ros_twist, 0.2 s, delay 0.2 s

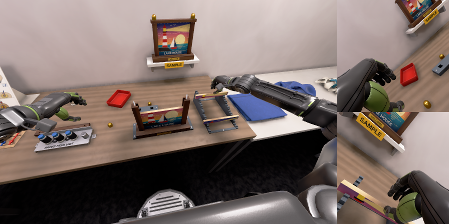R 613 -377 135, 35 1 -94, 94 3 35, 20, tips 15 29 125, 21 64 126, 4 64 125, -13 65 122, -28 66 109. L 458 290 223, 41 -10 -91, -88 21 -42, 49, tips 14 -15 124, 20 -78 126, 4 -79 125, -12 -79 122, -28 -81 109. Base. Camera 100 -13 553, 66 -10 -74, -15 -99 0

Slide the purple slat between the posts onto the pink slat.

right_twist: {linear: {x: 0.001, y: 0.005, z: 0.002}, angular: {x: 0.00, y: 0.00, z: 0.00}}
right_gripper: {position: 0.020}
right_thumb: {thumb_x: 0.000, thumb_y: 0.000, thumb_z: 0.000}
right_index: {index_x: 0.000, index_y: 0.000, index_z: 0.000}
right_middle: {middle_x: 0.000, middle_y: 0.000, middle_z: 0.000}
right_ring: {ring_x: 0.000, ring_y: 0.000, ring_z: 0.000}
right_little: {little_x: 0.000, little_y: 0.000, little_z: 0.000}
left_twist: {linear: {x: 0.000, y: 0.000, z: 0.000}, angular: {x: 0.00, y: 0.00, z: 0.00}}
left_gripper: {position: 0.049}
left_thumb: {thumb_x: 0.000, thumb_y: 0.000, thumb_z: 0.000}
left_index: {index_x: 0.000, index_y: 0.000, index_z: 0.000}
left_middle: {middle_x: 0.000, middle_y: 0.000, middle_z: 0.000}
left_ring: {ring_x: 0.000, ring_y: 0.000, ring_z: 0.000}
left_little: {little_x: 0.000, little_y: 0.000, little_z: 0.000}
cmd_vel: {linear: {x: 0.000, y: 0.000}, angular: {z: 0.00}}
